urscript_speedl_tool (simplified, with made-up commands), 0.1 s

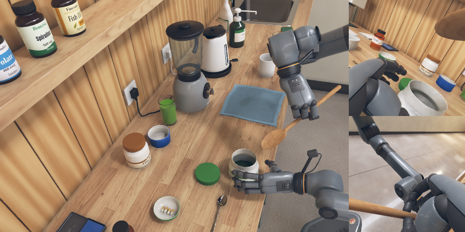R 328 584 629, 26 97 4, 3 4 -100, 0, tips 16 34 107, 25 54 109, 6 45 63, -14 42 56. L 167 749 574, -47 39 79, 88 14 46, 96, tips 17 20 118, 30 -113 120, 6 -114 121, -19 -114 117. Camera 1721, -7 65 76, 99 11 0

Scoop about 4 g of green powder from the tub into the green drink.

right: speedl(in_tool([0.000, 0.000, 0.000, 0.00, 0.00, 0.00]), a=5)
right: rq_move(255)
right: set_thumb([0.000, 0.000, 0.000])
right: set_index([0.000, 0.000, 0.000])
right: set_middle([0.000, 0.000, 0.000])
right: set_ring([0.000, 0.000, 0.000])
left: speedl(in_tool([-0.021, 0.009, 0.079, 0.00, 0.00, 0.00]), a=5)
left: rq_move(0)
left: set_thumb([0.000, 0.000, 0.000])
left: set_index([0.000, 0.000, 0.000])
left: set_middle([0.000, 0.000, 0.000])
left: set_ring([0.000, 0.000, 0.000])
